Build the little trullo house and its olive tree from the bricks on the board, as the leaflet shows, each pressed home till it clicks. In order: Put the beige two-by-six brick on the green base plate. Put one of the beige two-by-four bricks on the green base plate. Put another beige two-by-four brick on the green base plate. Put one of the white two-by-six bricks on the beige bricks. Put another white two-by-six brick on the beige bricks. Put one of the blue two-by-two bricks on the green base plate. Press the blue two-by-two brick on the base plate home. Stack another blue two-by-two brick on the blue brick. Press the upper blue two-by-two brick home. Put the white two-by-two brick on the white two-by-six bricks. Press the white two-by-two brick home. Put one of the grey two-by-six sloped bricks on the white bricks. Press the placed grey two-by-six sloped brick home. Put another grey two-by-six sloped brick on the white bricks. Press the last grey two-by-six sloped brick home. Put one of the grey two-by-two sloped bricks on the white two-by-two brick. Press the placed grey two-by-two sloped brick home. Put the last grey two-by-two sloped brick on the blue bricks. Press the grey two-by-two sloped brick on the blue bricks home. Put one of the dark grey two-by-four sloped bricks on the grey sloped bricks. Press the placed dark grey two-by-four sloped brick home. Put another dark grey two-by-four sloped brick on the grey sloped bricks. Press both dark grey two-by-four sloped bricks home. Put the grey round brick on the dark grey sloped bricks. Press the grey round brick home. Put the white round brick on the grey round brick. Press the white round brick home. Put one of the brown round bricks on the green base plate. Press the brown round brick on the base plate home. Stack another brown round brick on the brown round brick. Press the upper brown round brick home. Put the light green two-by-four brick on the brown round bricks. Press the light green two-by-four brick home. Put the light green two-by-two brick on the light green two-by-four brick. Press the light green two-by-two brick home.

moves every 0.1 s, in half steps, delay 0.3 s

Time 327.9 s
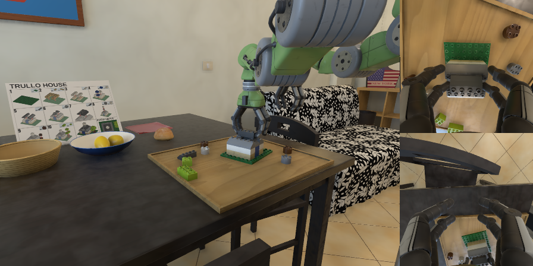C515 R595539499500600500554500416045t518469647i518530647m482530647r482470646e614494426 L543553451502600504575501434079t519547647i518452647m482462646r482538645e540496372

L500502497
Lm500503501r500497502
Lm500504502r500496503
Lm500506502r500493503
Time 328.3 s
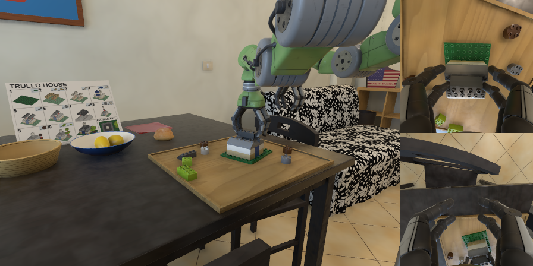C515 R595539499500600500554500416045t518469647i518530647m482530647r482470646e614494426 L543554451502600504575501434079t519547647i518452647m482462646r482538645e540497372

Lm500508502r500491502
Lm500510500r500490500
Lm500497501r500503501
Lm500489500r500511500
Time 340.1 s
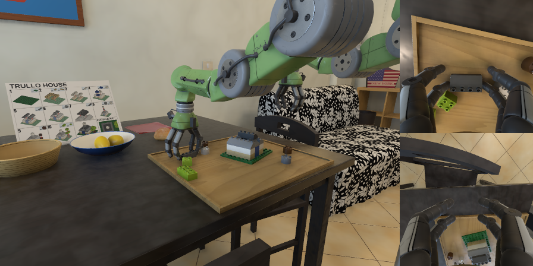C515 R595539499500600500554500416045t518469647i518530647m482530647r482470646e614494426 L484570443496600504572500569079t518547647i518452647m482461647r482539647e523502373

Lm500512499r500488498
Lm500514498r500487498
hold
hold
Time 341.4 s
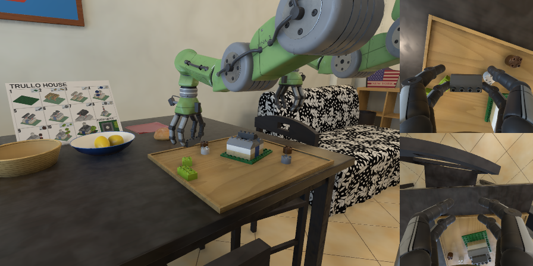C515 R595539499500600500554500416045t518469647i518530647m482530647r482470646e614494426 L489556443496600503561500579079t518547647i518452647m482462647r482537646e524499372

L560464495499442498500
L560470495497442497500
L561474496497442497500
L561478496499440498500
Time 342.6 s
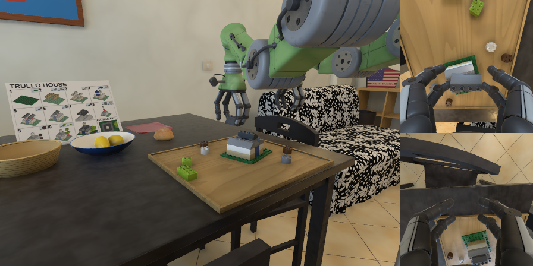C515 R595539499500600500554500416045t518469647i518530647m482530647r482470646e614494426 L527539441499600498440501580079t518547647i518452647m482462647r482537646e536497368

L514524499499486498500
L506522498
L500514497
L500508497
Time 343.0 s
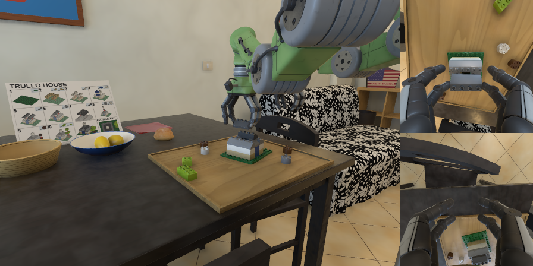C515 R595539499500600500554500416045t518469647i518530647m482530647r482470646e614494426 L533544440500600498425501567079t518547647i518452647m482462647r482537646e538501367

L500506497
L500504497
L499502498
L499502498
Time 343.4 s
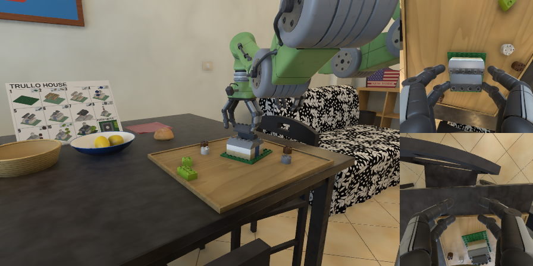C515 R595539499500600500554500416045t518469647i518530647m482530647r482470646e614494426 L534546440500600498425502566079t518547647i518452647m482462647r482537646e538502367

hold
hold
hold
L503498497499496506500
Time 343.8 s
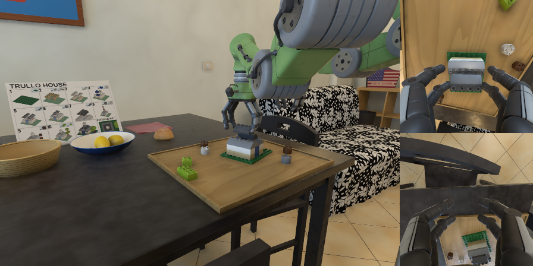C515 R595539499500600500554500416045t518469647i518530647m482530647r482470646e614494426 L533547440500600498425501566079t518547647i518452647m482462647r482537646e538502367

L504498499497494513500
L504498499496494514500
L504498499496496514500
L504498499496494514500
L504498499497494513500
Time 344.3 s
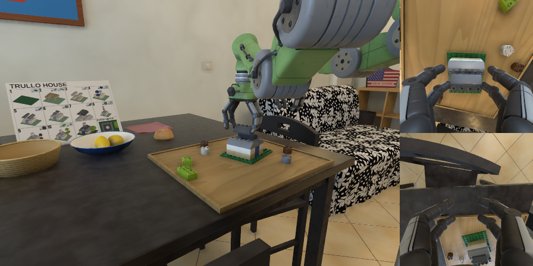C515 R595539499500600500554500416045t518469647i518530647m482530647r482470646e614494426 L534547440496600497424499565079t518547647i518452647m482462647r482537646e538502367

L502498499
L502498499500500503500
hold
hold
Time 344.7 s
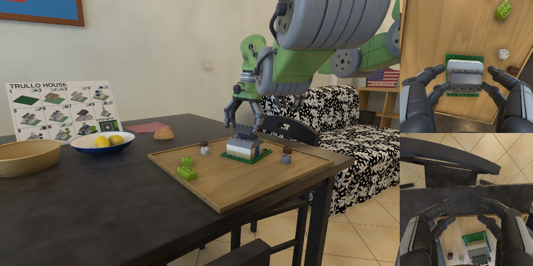C515 R595539499500600500554500416045t518469647i518530647m482530647r482470646e614494426 L534547440486599494421493562079t518547647i518452647m482462647r482537646e540501369

hold
hold
L497498497494502499500
L495500497489504499500
L496506498487506497500
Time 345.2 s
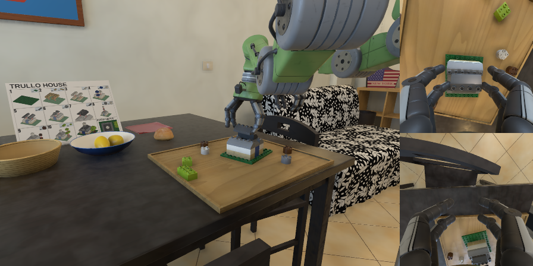C515 R595539499500600500554500416045t518469647i518530647m482530647r482470646e614494426 L534546441485599494422492562079t518547647i518452647m482462647r482537646e540501369

L496512498487506497500
L497514497
L500512497
L500512497
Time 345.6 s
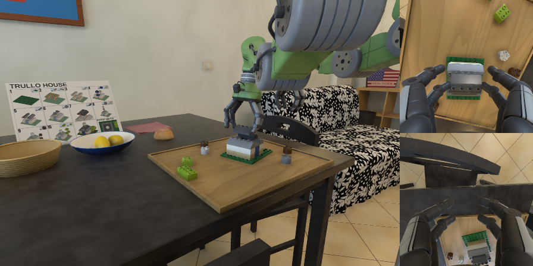C515 R595539499500600500554500416045t518469647i518530647m482530647r482470646e614494426 L534548440486598487424498564079t518547647i518452647m482462647r482537646e540498373

L500508497
L500504497
L500502497
hold
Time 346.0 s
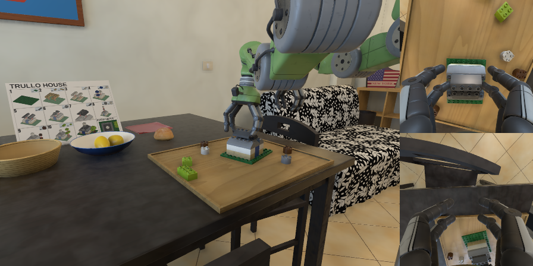C515 R595539499500600500554500416045t518469647i518530647m482530647r482470646e614494426 L534550440486598484424500565079t518547647i518452647m482462647r482537646e540499373

hold
hold
L502500499502500499500
L503502500
L503502500502502499500
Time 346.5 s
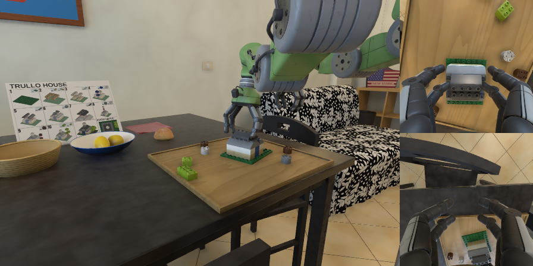C515 R595539499500600500554500416045t518469647i518530647m482530647r482470646e614494426 L534551440486598485424500565079t518547647i518452647m482462647r482537646e540500373

L500502500
L499504498
hold
L500502497
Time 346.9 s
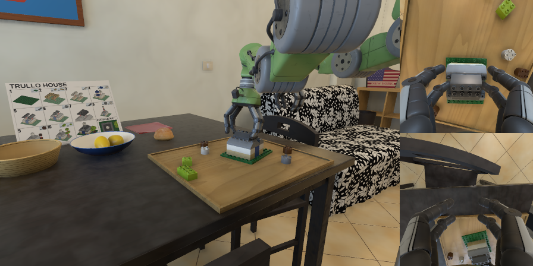C515 R595539499500600500554500416045t518469647i518530647m482530647r482470646e614494426 L534551441487598485425500566079t518547647i518452647m482462647r482537646e540500373

L500504497
hold
hold
hold
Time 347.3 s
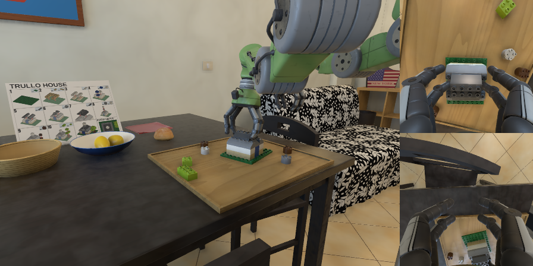C515 R595539499500600500554500416045t518469647i518530647m482530647r482470646e614494426 L534552441487598486425500566079t518547647i518452647m482463647r482537646e540501373

Lm500486500r500514500
Lm500479499r500521499
hold
Lm500490499r500510499
Lm500503500r500497500
Lm500508501r500492501
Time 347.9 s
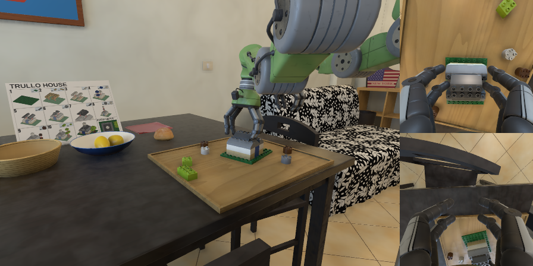C515 R595539499500600500554500416045t518469647i518530647m482530647r482470646e614494426 L534553441487598485425500566079t518547647i518452647m482450647r482550646e540501373

hold
hold
Lm500503500r500498500
hold
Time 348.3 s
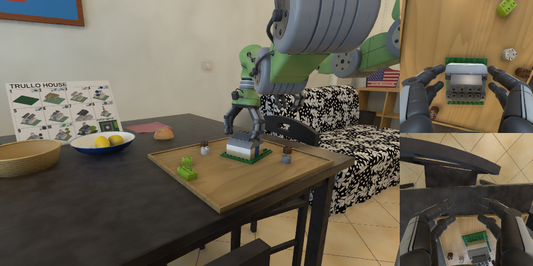C515 R595539499500600500554500416045t518469647i518530647m482530647r482470646e614494426 L534553441487598486425500566079t518547647i518452647m482447646r482552646e540501373

Lm500501500r500499500
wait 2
L500496497
L500490497
L500486497
L499482498
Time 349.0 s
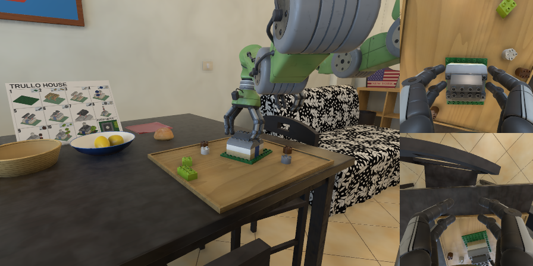C515 R595539499500600500554500416045t518469647i518530647m482530647r482470646e614494426 L534553441487598485425500566079t518547647i518452647m482452647r482548646e540501373

L501476502503500497500
L505476503506500495500
L509486508509500492500
L512498511511500488500
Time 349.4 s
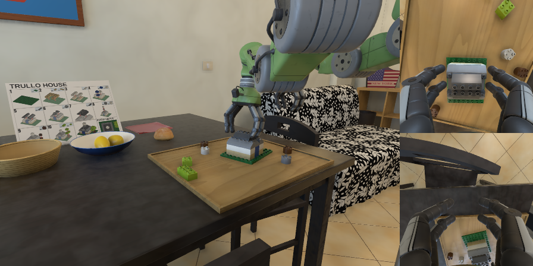C515 R595539499500600500554500416045t518469647i518530647m482530647r482470646e614494426 L534549441487598486425500566079t518547647i518452647m482452647r482548646e540499373

L513502515513500487500
L511504514514500489500
L510502510512500490500
L508500506508500494500
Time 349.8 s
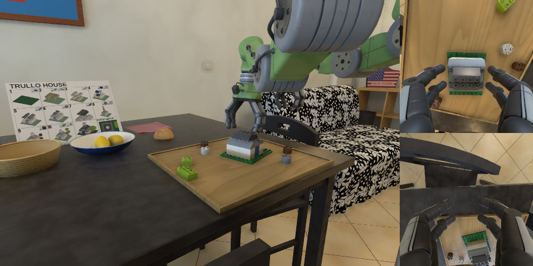C515 R595539499500600500554500416045t518469647i518530647m482530647r482470646e614494426 L537547443494600493425500566079t518547647i518452647m482452647r482548646e539501372

L504500502505500496500
hold
hold
hold
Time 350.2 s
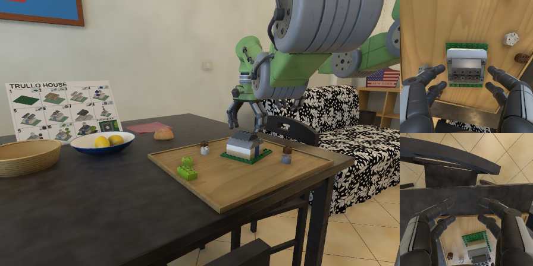C515 R595539499500600500554500416045t518469647i518530647m482530647r482470646e614494426 L538548446499600499425500566079t518547647i518452647m482452647r482548646e539503371

Lt500480500i500518500m500518500r500483500
Lt500474500i500516501m500516501r500484501
Lt500474500i500516501m500516501r500485501
Li500514500m500514500r500486500
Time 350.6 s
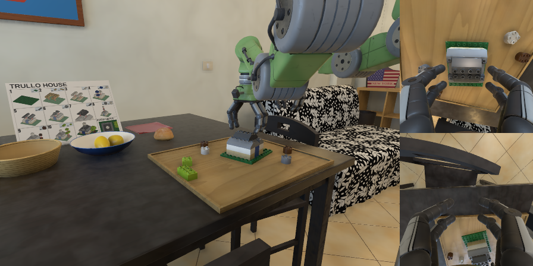C515 R595539499500600500554500416045t518469647i518530647m482530647r482470646e614494426 L539548446500600500425500566074t518544647i518455647m482455647r482546647e539504371

Li500514499m500515499r500486499
Li500512499r500487499
hold
hold
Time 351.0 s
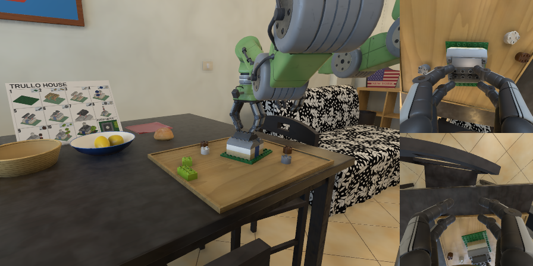C515 R595539499500600500554500416045t518469647i518530647m482530647r482470646e614494426 L539548446500600500425500566031t518519647i518472647m482472648r482529647e539504371

hold
hold
L499502498
L499506498
L500508497
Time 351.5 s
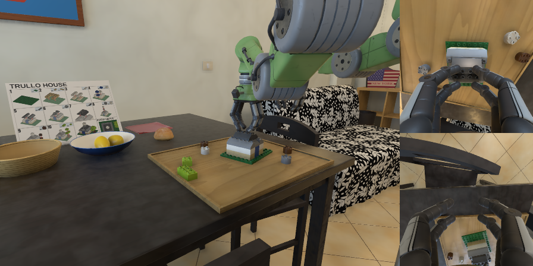C515 R595539499500600500554500416045t518469647i518530647m482530647r482470646e614494426 L539548446500600500425500566020t518518647i518482647m482481647r482518646e539504371

L500510497
L500518497
L500528497t500500499
L502536496
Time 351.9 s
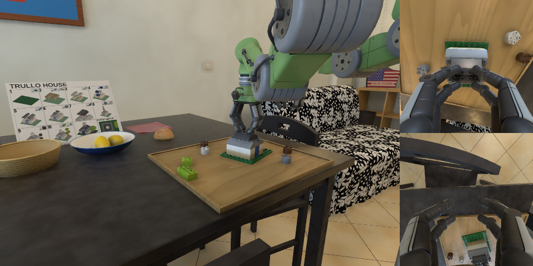C515 R595539499500600500554500416045t518469647i518530647m482530647r482470646e614494426 L539549446500600500425500566020t518518647i518482646m482482647r482518646e539504371

L501540494i500500502
L501540494500500497500t500501501i500500503m500500501r500500501
L499540496502500496500t499501502i500502502m500500502
L499540496503500495500t499501503i500504503m500500503r500500502
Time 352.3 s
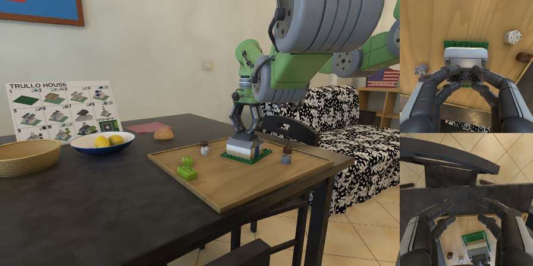C515 R595538499500600500554500416045t518469647i518530647m482530647r482470646e614494427 L539550446500600501425499566019t519518646i518482645m482482646r482518646e539505371

L499540496
L499532496497502497500t499501501i500498502m500500501r500501500
L500524497494502499500i500496501m500499499r500500498
L500512497494502502500i500493502
